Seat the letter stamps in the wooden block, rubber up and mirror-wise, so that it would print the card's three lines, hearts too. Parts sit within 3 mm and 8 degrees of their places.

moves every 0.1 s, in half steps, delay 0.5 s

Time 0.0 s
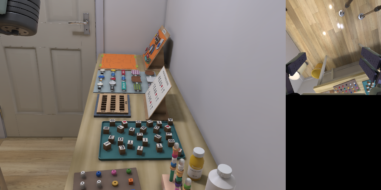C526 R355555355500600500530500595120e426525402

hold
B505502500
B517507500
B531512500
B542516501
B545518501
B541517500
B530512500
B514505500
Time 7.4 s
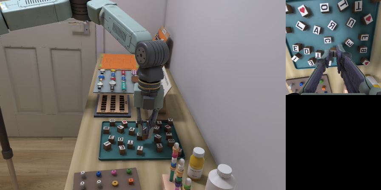C526 R507608408500600500600500499015e449525474

R441498605502564501500
R438500606501564503500
R439500604501564503500
R441506605500564500500
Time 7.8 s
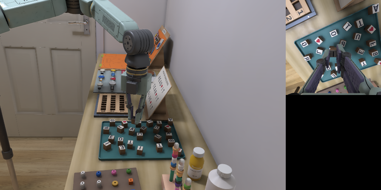C526 R497605425501600500593499463015e437523491

R441510605500564500500
R449512590501556503500
R458512573501546503500
R473512547502530501500
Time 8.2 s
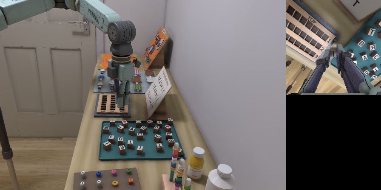C526 R483604448500600500565500424015e418522508

R484508526500518500500
R494504511
R498502504
R500502500502500501500
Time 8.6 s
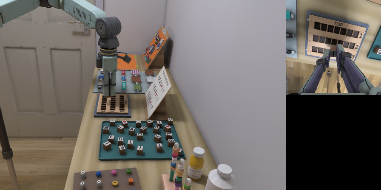C526 R471605470500600500524500403015e397523518

hold
hold
R500512500
R501522498
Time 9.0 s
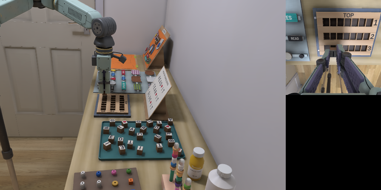C526 R467607477500600499508499400015e390524521

R501524498
R500520500
R500526500
R500530500
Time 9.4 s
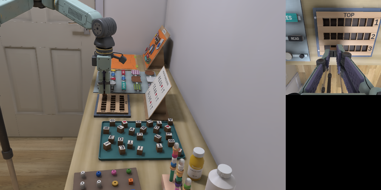C526 R466607477500600500508500400015e390524520

R500526500
hold
R500516500500500500500
hold
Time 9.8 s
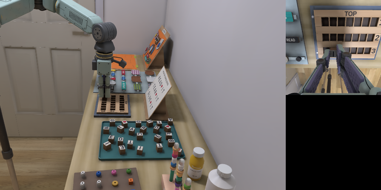C526 R466612477499600500508500400015e392526521

hold
R500508500
R500502500500500500510
R500502500500500500509
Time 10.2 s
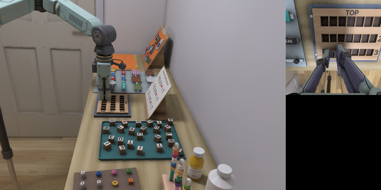C526 R467614477500600500508500400015e392528521

hold
hold
R499498497e503502499
R499482497e498494499
R502466496e496486498
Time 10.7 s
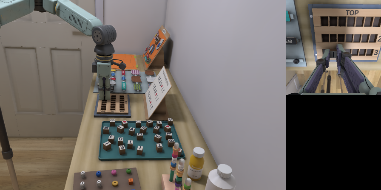C526 R467614477500600499508499400017e391528521

R503470481500496500500e510486494
R510482460502492501500e527490491
R530486430500486500500
R551486410500482500500
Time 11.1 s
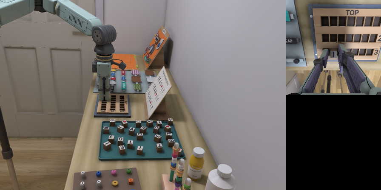C526 R467614477500600500508500400024e391528521

R568490404500478500500
R581494405500478500500
R591498412500478500500
R596500419500476500500
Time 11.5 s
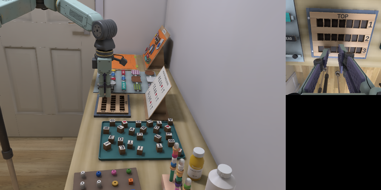C526 R468608473500600500511500401024e394525520

R602502425499476497500
R605506433499478497500
R610508440499478497500
R613512451501478498500
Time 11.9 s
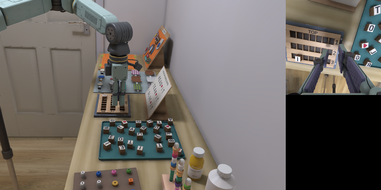C526 R484606450499600500528500404024e415525510

R604516468501480498500
R583516487499486497500
R556512500499490497500
R531508505
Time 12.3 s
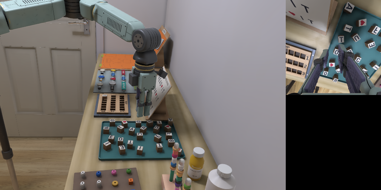C526 R507606434499600500544500410024e437528493

R517504507502498496500
hold
hold
hold
